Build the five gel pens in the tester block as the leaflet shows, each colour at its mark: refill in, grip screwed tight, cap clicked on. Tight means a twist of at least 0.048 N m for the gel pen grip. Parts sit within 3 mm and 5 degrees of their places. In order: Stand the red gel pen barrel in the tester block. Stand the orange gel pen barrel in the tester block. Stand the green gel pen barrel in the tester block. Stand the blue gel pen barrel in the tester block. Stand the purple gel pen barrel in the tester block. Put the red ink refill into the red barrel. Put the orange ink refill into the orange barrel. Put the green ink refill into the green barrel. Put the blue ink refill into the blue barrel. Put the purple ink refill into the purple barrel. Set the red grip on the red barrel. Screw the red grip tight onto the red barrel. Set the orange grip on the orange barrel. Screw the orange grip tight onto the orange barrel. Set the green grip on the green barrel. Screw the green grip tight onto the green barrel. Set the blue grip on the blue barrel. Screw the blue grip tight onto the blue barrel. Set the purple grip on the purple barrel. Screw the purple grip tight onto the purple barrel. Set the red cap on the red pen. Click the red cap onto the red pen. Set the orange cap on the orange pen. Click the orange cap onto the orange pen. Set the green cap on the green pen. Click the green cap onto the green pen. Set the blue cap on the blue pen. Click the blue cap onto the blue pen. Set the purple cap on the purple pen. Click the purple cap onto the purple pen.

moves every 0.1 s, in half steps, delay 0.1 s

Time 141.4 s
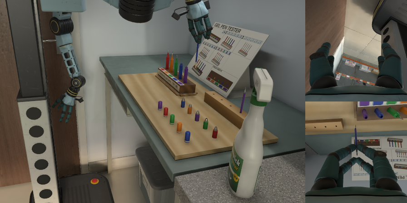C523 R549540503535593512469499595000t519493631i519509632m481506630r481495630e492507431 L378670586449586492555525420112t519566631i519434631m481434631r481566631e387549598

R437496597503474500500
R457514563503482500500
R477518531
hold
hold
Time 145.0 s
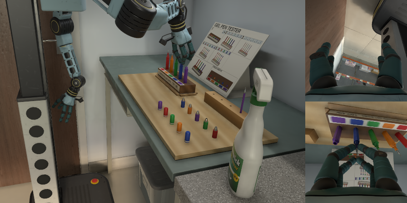C523 R539566518531593520455496589004t519491632i519511632m481508630r481493631e491518438 L378670586449586492555525420112t519566631i519434631m481434631r481566631e388549598

Rt500494500i500504499m500505501
Rt500497500i500501499m500504501r500495501
hold
Rr500498500
Rr500499500
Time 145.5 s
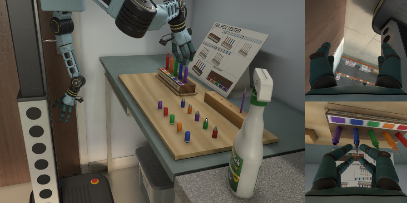C523 R539567518531593520455496589015t519484632i519516631m481514631r481486631e490518438 L378670586449586492555525420112t519566631i519434631m481434631r481566631e388549598

hold
hold
R497466500t500499500i500501500m500502500r500498500
R502440493500502500500
R517432463500512500500m500502500
R536444424499526501500i500501500
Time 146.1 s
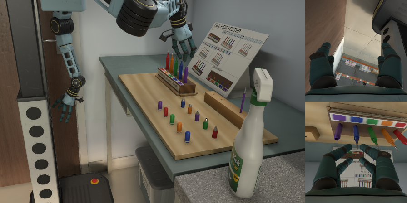C523 R540561518531593520456495590017t519484632i519516631m481516631r481484631e491517437 L378670586449586492555525420112t519566631i519434631m481434631r481566631e388549598

R558462383496538501500
R571476355494546503500
R577488341494548503500
R579494337496550501500
R581498336496552498500
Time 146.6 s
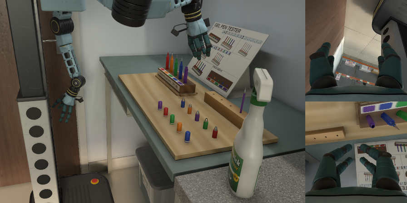C523 R553555492534594509482497598017t519483632i519517631m481517631r481483631e488510428 L378670586449586492555525420112t519566631i519434631m481434631r481566631e388549598

R581502336496552496500
R581504336495548494500
R579508337495542494500
R579514337496530496500
R574520344
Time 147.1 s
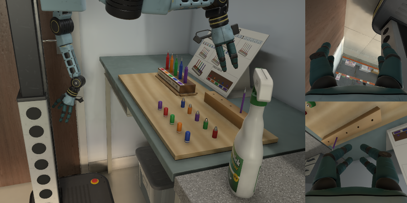C523 R570556459536593495515499599017t519483632i519517631m481517631r481483631e485505422 L378670586449586492555525420112t519566631i519434631m481434631r481566631e388549598

R557530375
R540536413
R519530453
hold
hold
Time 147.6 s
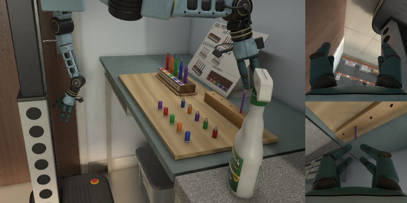C523 R580562438536593493520499598017t519483632i519517631m481517631r481483631e486506423 L378670586449586492555525420112t519566631i519434631m481434631r481566631e388549598

hold
hold
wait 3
R498496504
hold
hold
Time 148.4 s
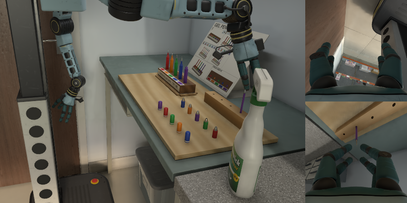C523 R581562438537593493520500598017t519483632i519517631m481517631r481483631e486506424 L378670586449586492555525420112t519566631i519434631m481434631r481566631e388549598

hold
hold
R497514503
R497530503
R497540503
R499540501
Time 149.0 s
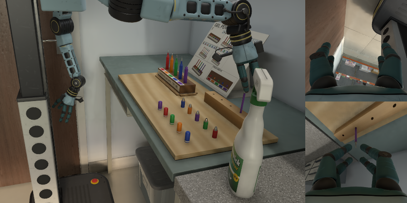C523 R581565438537593493520500598017t519483632i519517631m481517631r481483631e486507424 L378670586449586492555525420112t519566631i519434631m481434631r481566631e388549598

R499526501
R496514501
hold
R496500501t500506500i500494500m500495500r500505500
hold
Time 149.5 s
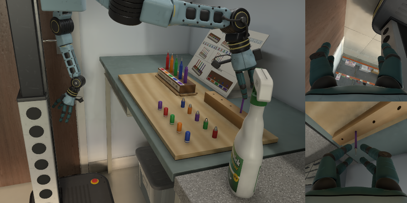C523 R581570438537593493520500598017t519483632i519517631m481517631r481483631e486508425 L378670586449586492555525420112t519566631i519434631m481434631r481566631e388549598

Rt500506500i500494500m500495500r500505500
Rt500506500i500494500m500495500r500505500
Rt500506500i500494500m500495500r500505500
Rt500502499i500499499m500495500r500505500
Ri500499499m500495500r500505500
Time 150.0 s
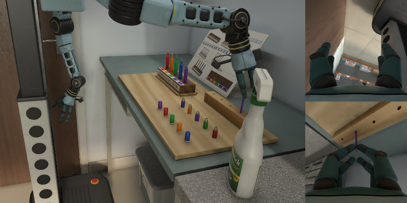C523 R581570438537593493520500598003t519492632i519510632m481509631r481491631e486509425 L378670586449586492555525420112t519566631i519434631m481434631r481566631e388549598

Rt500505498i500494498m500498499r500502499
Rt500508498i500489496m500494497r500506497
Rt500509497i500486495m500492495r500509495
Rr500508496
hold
